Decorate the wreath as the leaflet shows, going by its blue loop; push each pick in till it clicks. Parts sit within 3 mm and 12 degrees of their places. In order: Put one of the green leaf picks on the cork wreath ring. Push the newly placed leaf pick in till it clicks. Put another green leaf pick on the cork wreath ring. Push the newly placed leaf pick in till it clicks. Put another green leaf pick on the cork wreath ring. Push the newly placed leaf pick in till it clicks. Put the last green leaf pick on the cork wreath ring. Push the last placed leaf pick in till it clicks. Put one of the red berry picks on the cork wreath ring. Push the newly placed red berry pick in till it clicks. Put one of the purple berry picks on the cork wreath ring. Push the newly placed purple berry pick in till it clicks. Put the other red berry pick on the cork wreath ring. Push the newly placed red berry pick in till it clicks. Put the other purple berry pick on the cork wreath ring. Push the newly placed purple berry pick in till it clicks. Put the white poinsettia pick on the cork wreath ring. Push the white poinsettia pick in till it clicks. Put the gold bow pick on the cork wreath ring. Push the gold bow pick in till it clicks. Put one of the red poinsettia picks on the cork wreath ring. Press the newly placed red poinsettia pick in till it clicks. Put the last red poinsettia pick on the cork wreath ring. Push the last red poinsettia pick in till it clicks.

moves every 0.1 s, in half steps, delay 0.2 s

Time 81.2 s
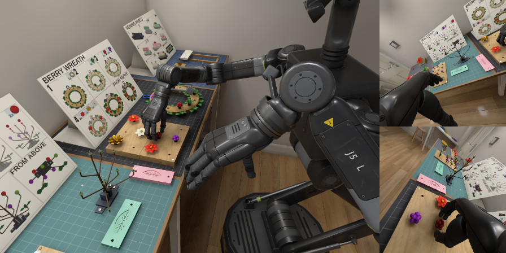C537 R473644430500600500449500414033t515523624i524571626m507571625r490540566l479540559e532620508 L518588331500600500600500504096t515512623i521394624m504394625r487393622l472396602e585584283

Rt499504500i500496500m500496500
Rt499504500i500496500m500496500
Rt500504500i500495500m500496501
Rt500504500i500495500m500496500
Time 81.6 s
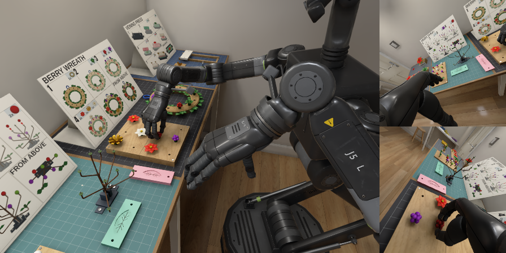C537 R473644430500600500449500414022t515528624i524564625m506565625r490540566l479540559e532620508 L518588331500600500600500504096t515512623i521394624m504394625r487393622l472396602e585584283

Rt500499500i500497500m500495500
Rt500501500i500499500m500499500
Rt501506498i499498499m500498499r500500499
R503500501t501510498i499497499r500500497l500500497
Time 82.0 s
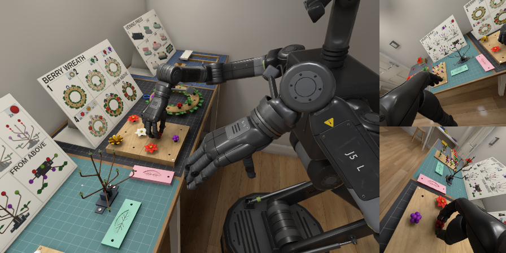C537 R473644430500600500449500414019t515528625i524561626m507562626r490540566l479540559e532620508 L518588331500600500600500504096t515512623i521394624m504394625r487393622l472396602e585584283

Ri499496499m500497499
R503492501m500496499r500500497
R503476501i499495498r500500497l501500498
R502456504l501501498
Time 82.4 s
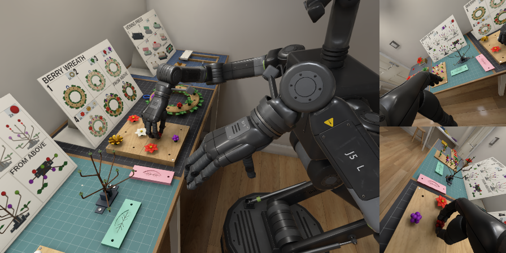C537 R474644430500600500449500414016t515530624i524561626m507563625r490540563l479540556e532619508 L518588331500600500600500504096t515512623i521394624m504394625r487393622l472396602e585584283

R504442509r500500497l501501498
R510438528500502500500i499496499r500500497l500500498e498468520
R519446561500508500500e516472548
R528460588499510498500r500501498l500500498
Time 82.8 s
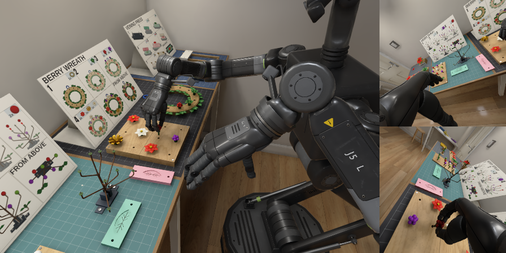C537 R474633432500600500449500414016t515530624i524560625m507562625r490540560l479540554e530614510 L518588331500600500600500504096t515512623i521394624m504394625r487393622l472396602e585584283

R535478603499512498500
R534492607500512500500t501509497
R534498607500512500500t501511497i499495498m499496498r499501499l500501499
R536498604500512500500t501509497
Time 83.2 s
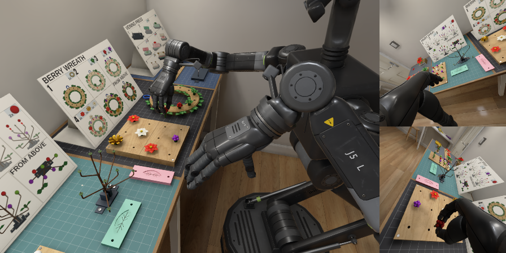C537 R481628453500600500441500419016t515530624i523561625m507562625r490541558l479540552e540612526 L518588331500600500600500504096t515512623i521394624m504394625r487393622l472396602e585584283

R534498607500512500500t500507498i500496499
R534498605499512498500m500497499r500501499
R534498607499512498500
R536498606500512500500
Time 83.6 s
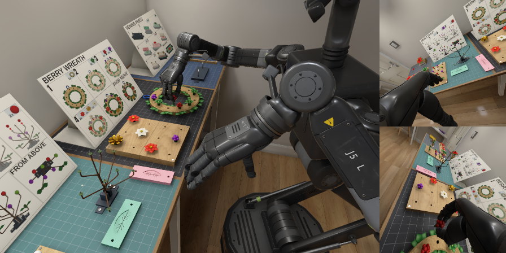C537 R488628476500600500434499425016t515530624i524561625m506561625r490542557l478541552e557610541 L518588331500600500600500504096t515512623i521394624m504394625r487393622l472396602e585584283

R536498606502512499500
R533498603502512499500
R533498603500512500500
R533502603500512500500
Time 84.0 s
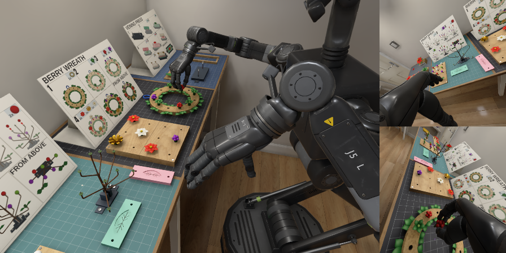C537 R495628499500600500428500431016t514531624i524561625m506561625r490542556l478541551e577601552 L518588331500600500600500504096t515512623i521394624m504394625r487393622l472396602e585584283

R533510599502510499500
R528518586502510499500
R519530559500508500500
R511532532
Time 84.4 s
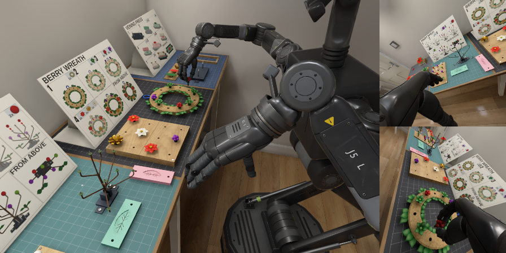C537 R502630520500600500422500437016t514531624i524561625m506561625r490542556l478541551e594586556 L518588331500600500600500504096t515512623i521394624m504394625r487393622l472396602e585584283

R505518511
hold
Rt501507498i499495498
hold
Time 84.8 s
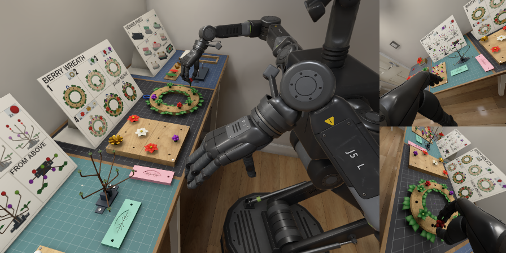C537 R503634524500600500421500438016t514531624i524561625m506561625r490542556l478541551e596582556 L518588331500600500600500504096t515512623i521394624m504394625r487393622l472396602e585584283

hold
hold
R498498496
R498498494
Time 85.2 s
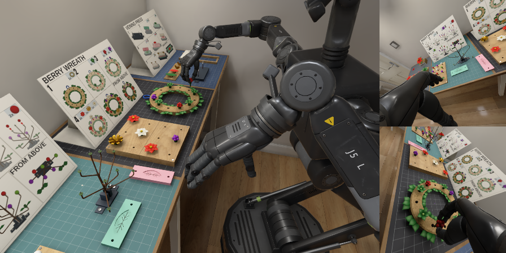C537 R503634524500600500421500438015t514530624i524560625m506561625r490542556l478541551e596582556 L518588331500600500600500504096t515512623i521394624m504394625r487393622l472396602e585584283

hold
hold
R491506499
R482512499
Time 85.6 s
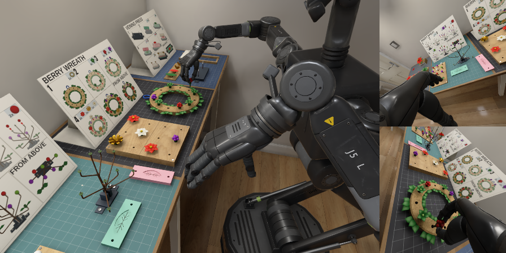C537 R503634523500600500421500438015t514530624i524560625m506561625r490542556l478541551e596583556 L518588331500600500600500504096t515512623i521394624m504394625r487393622l472396602e585584283

R486516497
R496516500
R500518500
R502518499
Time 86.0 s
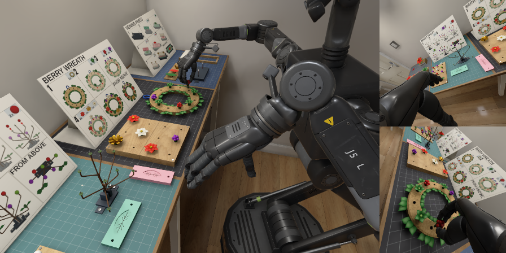C537 R500638523500600500421500438015t514530624i524560625m506561625r490542556l478541551e593586556 L518588331500600500600500504096t515512623i521394624m504394625r487393622l472396602e585584283

R502520499
R502526499t502508498i498495499
R502526499t502509498
Rt502509498i499495499m500497499
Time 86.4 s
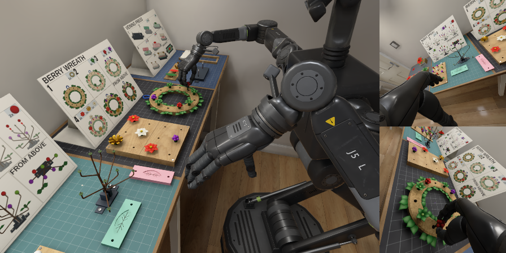C537 R501643523500600500421500438010t515534623i523558624m506560624r490542556l478541551e593587556 L518588331500600500600500504096t515512623i521394624m504394625r487393622l472396602e585584283

Rt500501501i500498500m500499500
Ri500498499
R500496500t500502500i499497499m500498499
R500484500t500505499i500496499m500497499
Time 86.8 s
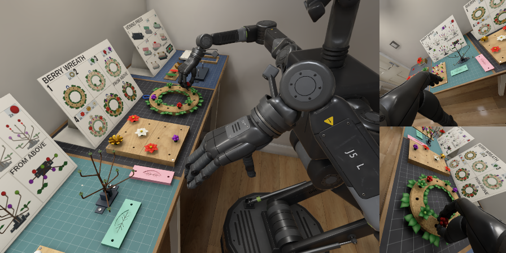C537 R501643523500600500421500438008t515535623i523557625m506559624r490542556l478541551e593587556 L518588331500600500600500504096t515512623i521394624m504394625r487393622l472396602e585584283

R500472500r500501499
R500478500
hold
Rm500497499
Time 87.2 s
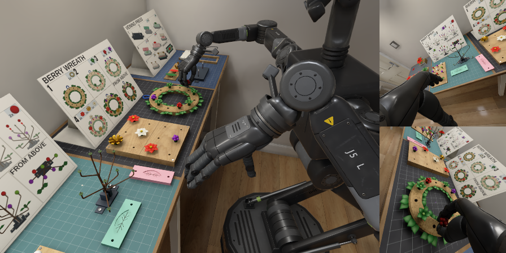C537 R500640523500600500421500438006t515536624i524556625m506558624r490543556l478541551e593586556 L518588331500600500600500504096t515512623i521394624m504394625r487393622l472396602e585584283

hold
R501498497
R507504495
R513510495
R510512498
R504512498
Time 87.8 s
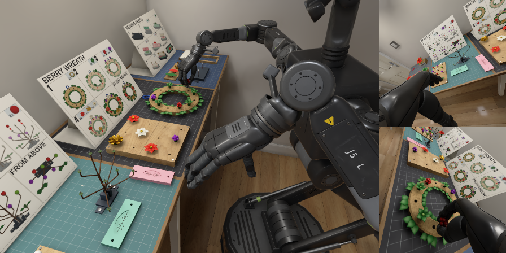C537 R501640523500600500421500438006t515536624i524556625m506558624r490543556l478541551e594585556 L518588331500600500600500504096t515512623i521394624m504394625r487393622l472396602e585584283

R500514500
R500516500
R500512500
R501510497
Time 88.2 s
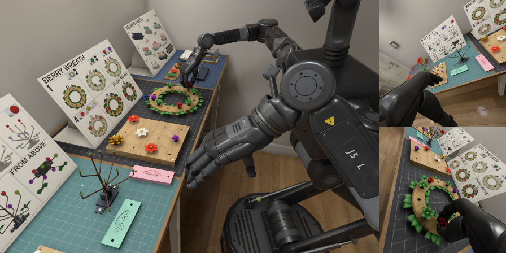C537 R502644523500600500421500438006t515536624i524556625m506558624r490543556l478541551e594585556 L518588331500600500600500504096t515512623i521394624m504394625r487393622l472396602e585584283

hold
hold
hold
R500498500
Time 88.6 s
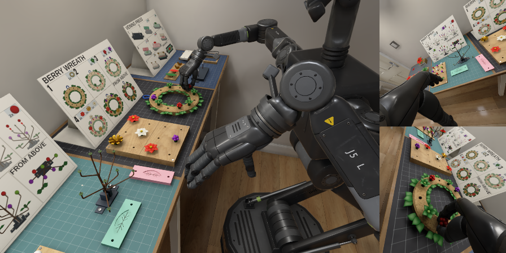C537 R502646523500600500421500438006t515536624i524556625m506558624r490543556l478541551e594585556 L518588331500600500600500504096t515512623i521394624m504394625r487393622l472396602e585584283

Rt500502500i500499500m500498500
Rt499500500i500499500m500499500
Rt500499500i500501500m500501500
Rt500499500i500502500m500502500
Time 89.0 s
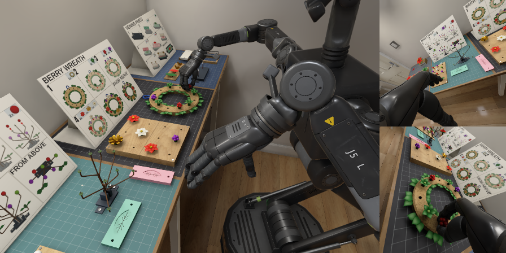C537 R502646523500600500421500438007t515535624i524556625m506558625r490543556l478541551e594586556 L518588331500600500600500504096t515512623i521394624m504394625r487393622l472396602e585584283

Rt500498500i500503500m500503500
Rt500497500i500503500m500503500
Rt500491500i500510500m500509500r500498504l500499502
Rt500490500i500512500m500510500r500499503l500498505
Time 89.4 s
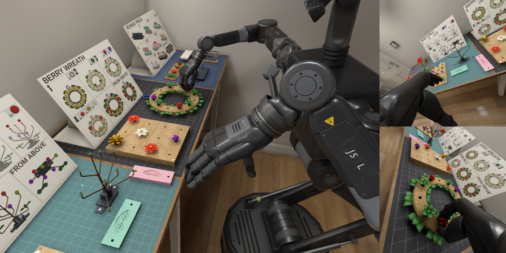C537 R502646523500600500421500438011t515533624i524558625m506560625r490543556l478541551e594586556 L518588331500600500600500504096t515512623i521394624m504394625r487393622l472396602e585584283

Rr500498507
hold
Rr500500504l501500502
Rr500500502
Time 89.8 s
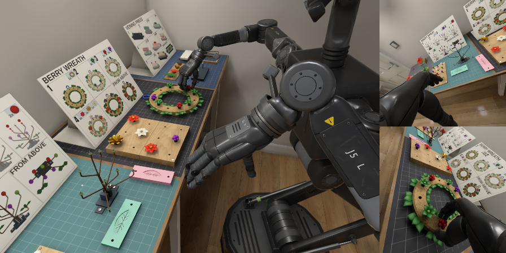C537 R502646523500600500421500438031t515524624i524570625m506570625r490541561l478539556e594586556 L518588331500600500600500504096t515512623i521394624m504394625r487393622l472396602e585584283

R502490499r500500502l500500502
R502474499l500500502
R497462499r500500502
R491462495r500499501
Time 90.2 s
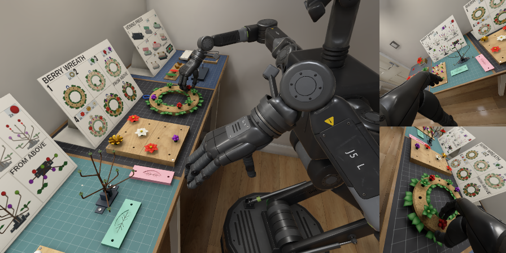C537 R502644523500600500421500438033t514523624i524570625m506571625r490541565l478539558e594585556 L518588331500600500600500504096t515512623i521394624m504394625r487393622l472396602e585584283

R483472490
R474486485
R474498485
R483502490
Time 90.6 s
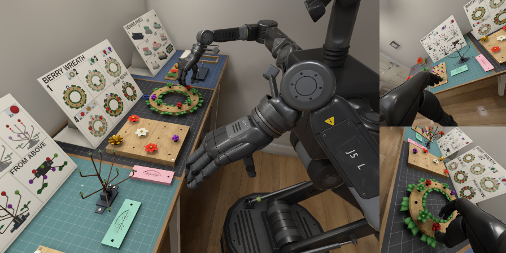C537 R500638521500600500421500438033t514523624i524570625m506571625r490540566l478539559e591589556 L518588331500600500600500504096t515512623i521394624m504394625r487393622l472396602e585584283

R493508494
R499516498
R502524499
R502534499i500501501m500501501
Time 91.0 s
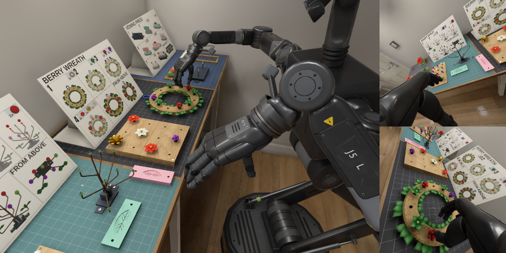C537 R496639519500600500421500438033t514523624i524570625m506571625r490540566l478539559e589593556 L518588331500600500600500504096t515512623i521394624m504394625r487393622l472396602e585584283

R502540499499500498500t501499501
hold
Rt502498502
Rt503497502
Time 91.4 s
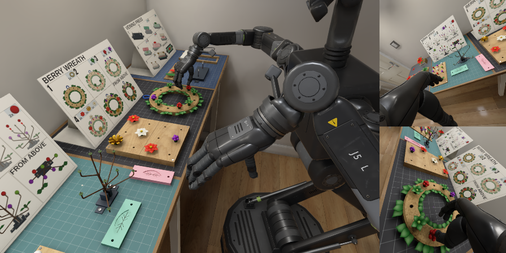C537 R496640519499600501421500439033t513524623i524572626m506572626r490540566l478539559e588593555 L519588331500600500600500504096t515512623i521394624m504394625r487393622l472396602e585584283

Rt503497502
R501526502t503496502
R501506502
R498482486496502500500t503495502
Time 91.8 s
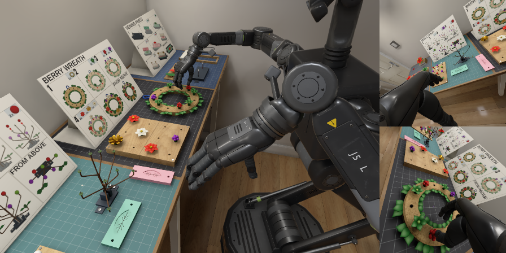C537 R496640519500600501421501439032t514524624i524572626m506572626r490540566l478539559e588594555 L518588331500600500600500504096t515512623i521394624m504394625r487393622l472396602e585584283

R497460458496506502500t503495502
R496452428499512503500e479510496
R496470404501516502500t499502499
R494488394501518502500
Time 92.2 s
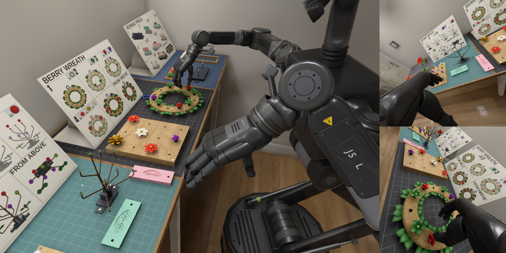C537 R496635514500600500419500441037t517520626i524572626m506572626r490540566l478539559e585595555 L518588331500600500600500504096t515512623i521394624m504394625r487393622l472396602e585584283

R493498392500520500500
R492498393498520501500
R492498393498520501500
R493498392500520500500
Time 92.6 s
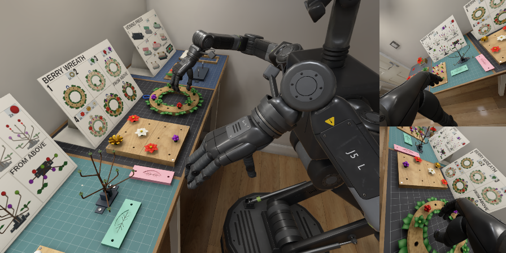C537 R494632491500600500412500453035t516522625i524572626m506572626r490540566l478539559e572605550 L518588331500600500600500504096t515512623i521394624m504394625r487393622l472396602e585584283

R493498392500520500500
R492498395500518500500
R493498392500518500500
R493498392498520501500e415516412
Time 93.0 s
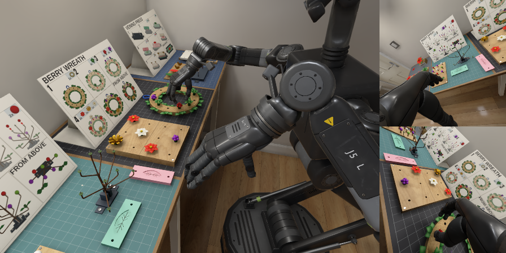C537 R493632468500600500406500466035t516522625i524572626m506572626r490540566l478539559e552614536 L518588331500600500600500504096t515512623i521394624m504394625r487393622l472396602e585584283

R494498394498520501500
R495500400500518500500
R495504402500516500500
R496512413500516500500
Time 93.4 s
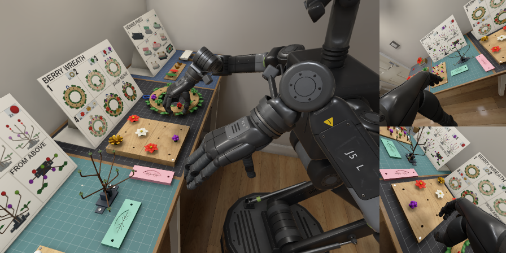C537 R491632444500600500402500480035t516522625i524572626m506572626r490540566l478539559e535617516 L518588331500600500600500504096t515512623i521394624m504394625r487393622l472396602e585584283

R499524431500512500500
R499532457498508501500
R501534482
R502534499
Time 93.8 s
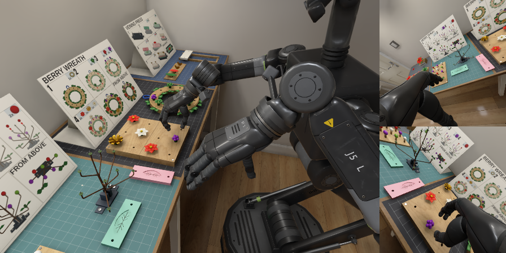C537 R490636427500600500400500490035t516522625i524572626m506572626r490540566l478539559e529620500 L518588331500600500600500504096t515512623i521394624m504394625r487393622l472396602e585584283

R502530504
R501522502
hold
hold
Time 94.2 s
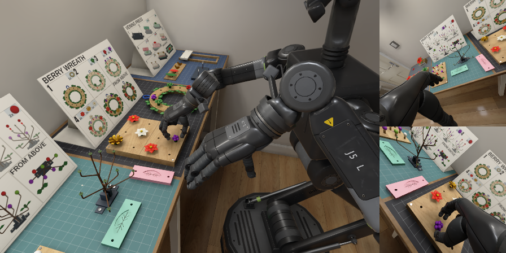C537 R490644426500600500400500492035t516522625i524572626m506572626r490540566l478539559e530624500 L518588331500600500600500504096t515512623i521394624m504394625r487393622l472396602e585584283

hold
hold
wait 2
R502498506
hold
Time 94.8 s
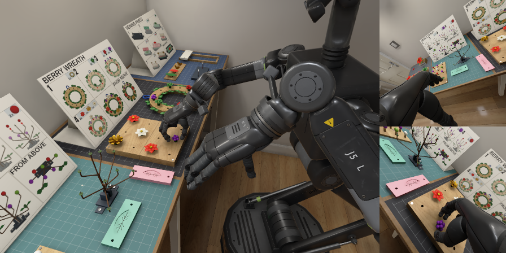C537 R490644425500600499400500491035t516522625i524572626m506572626r490540566l478539559e531624501 L518588331500600500600500504096t515512623i521394624m504394625r487393622l472396602e585584283

hold
hold
R503500503t499506500i500493500m500494500
hold
Ri500493500m500494500
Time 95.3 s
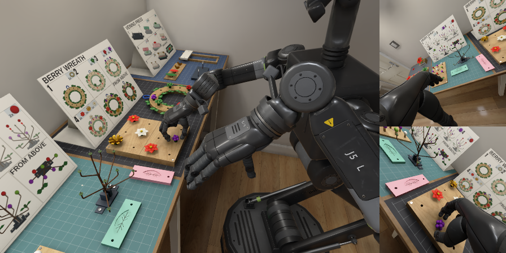C537 R490644426500600499400500491033t515523625i524570626m506571626r490540566l478539559e531624501 L518588331500600500600500504096t515512623i521394624m504394625r487393622l472396602e585584283

Rt500505500i500493500m500494500
Rt500505500i500493500m500494500
Rt500505500i500493500m500494500
Rt500503499i499497499m500498499
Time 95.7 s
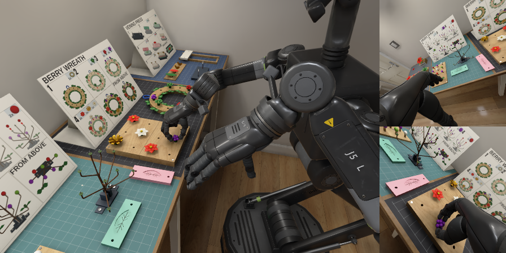C537 R490644426500600499400500491018t515529625i524562626m506563626r490540566l478539559e531624501 L518588331500600500600500504096t515512623i521394624m504394625r487393622l472396602e585584283

Rt501508498i499496498m500497498r500500499
Rt502512496i498495497m500496497r500500497l501500497
Rt502514496i499494498m500495498
R501490502i499493498m500494498r500500497e494490500
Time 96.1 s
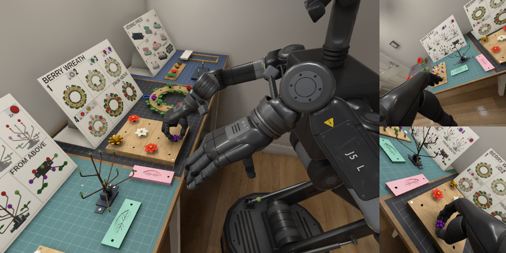C537 R490644426500600499400500491016t515530625i524560626m506562625r490540565l479539558e531624501 L518588331500600500600500504096t515512623i521394624m504394625r487393622l472396602e585584283

R501474502r500500497l501500498
R502456504t501509498i498494498m500496498l500500498
R499442509500502500500r500500497l500500498
R495438530500506500500r500500497l500500498
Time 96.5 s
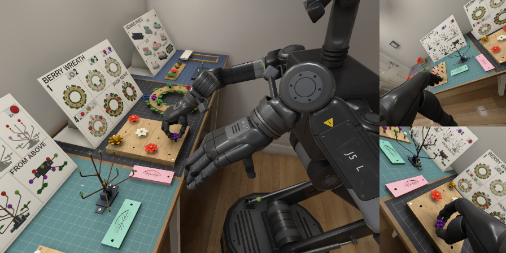C537 R490640426500600499400500492015t515530624i525560626m506561625r490540561l479539555e529621501 L518588331500600500600500504096t515512623i521394624m504394625r487393622l472396602e585584283

R488444564500512500500m500497499l500501498e500448546
R481458593500518500500e513450571
R477478605500520500500r499501499l500501499e526472572
R476494608500522500500
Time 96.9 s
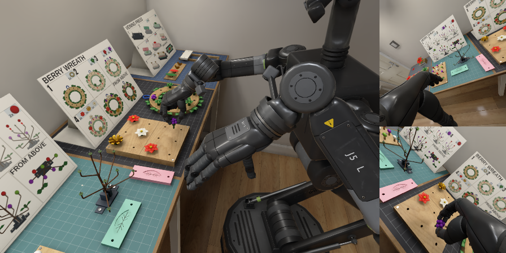C537 R486628441500600499400500502016t515530625i524560626m506561625r491540558l479540553e529612509 L518588331500600500600500504096t515512623i521394624m504394625r487393622l472396602e585584283

R475498610500522500500
R477498610502522499500r500502499l500501499
R477498610502522499500
R475498610500522500500
